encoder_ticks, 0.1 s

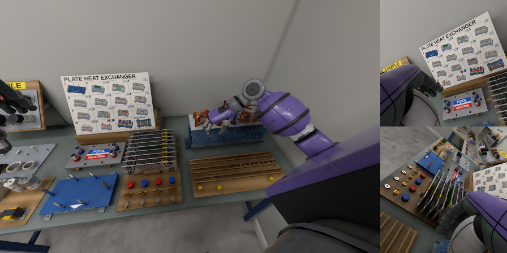R joints 23 54 1 105 86 -84 -51, 398 -309 198, 4 0 -100, 41 91 2, 29, tips 14 24 124, 24 68 125, 6 69 125, -10 40 66. L joints 125 58 -82 127 -99 91 -111, 408 168 444, 0 0 -100, -100 0 0, 96, tips 15 12 123, 21 -106 124, 4 -106 125, -13 -107 122. Torso joints 518. Base. Head -27 44. Camera 102 -37 609, 64 -33 -70, -46 -89 0
2309,2660,2063,3243,3026,1089,1472,29,14,24,124,24,68,125,6,69,125,-10,40,66,3469,2704,1112,3493,922,3081,782,96,15,12,123,21,-106,124,4,-106,125,-13,-107,122,518,0,0,2048,1740,2549

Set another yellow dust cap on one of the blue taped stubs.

2200,2637,2079,3338,2967,1152,1536,29,14,24,124,24,68,125,6,69,125,-10,40,66,3469,2704,1112,3493,921,3081,782,96,15,12,123,21,-106,124,4,-106,125,-13,-107,122,518,0,0,2048,1740,2549
